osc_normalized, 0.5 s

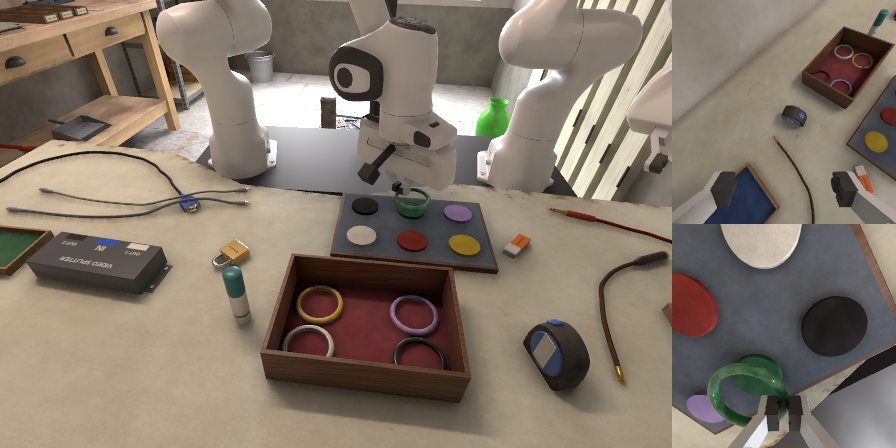R 297 45 55, 4 5 -100, -64 -76 -7, 7. L 539 334 248, 50 -46 -73, -77 -63 -13, 80. Camera 903 -24 444, -77 -7 -63, -10 100 1

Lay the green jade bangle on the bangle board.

[-0.005, 0.002, -0.054, -0.024, 0.000, 0.002, 0.89, 0.000, 0.002, 0.000, 0.000, 0.000, 0.000, -1.00]
